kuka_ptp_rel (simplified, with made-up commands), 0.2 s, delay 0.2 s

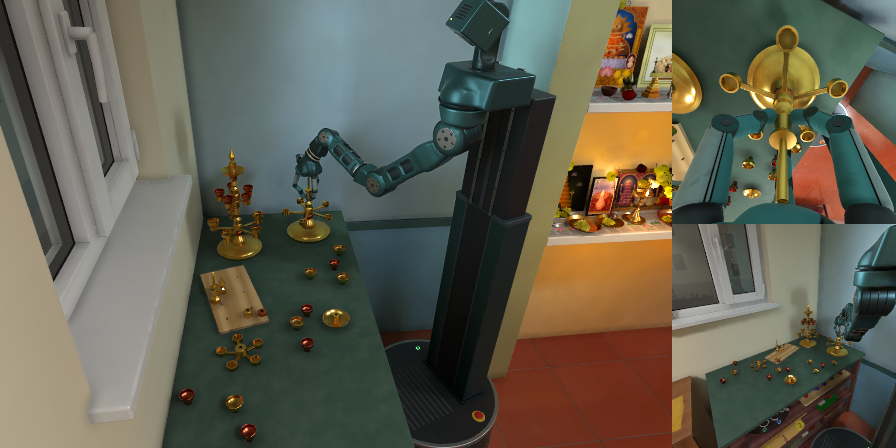R joints 72 41 74 26 -84 142, 296 -510 167, 0 1 -100, -87 49 0, 19, tips 0 -19 152, 15 9 151, -15 9 152. Torso joints 680. Base. Camera 980 967 1019, -41 -75 -51, -89 46 3

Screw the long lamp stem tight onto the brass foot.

PTP_REL {A1 0.55, A2 -0.04, A3 -0.02, A4 2.29, A5 -0.26, A6 -2.75}
GRIP(24.2)
SET_thumb({thumb_x 0.0, thumb_y -2.1, thumb_z 0.0})
SET_index({index_x 1.6, index_y 0.8, index_z 0.0})
SET_middle({middle_x -1.6, middle_y 1.7, middle_z 0.3})
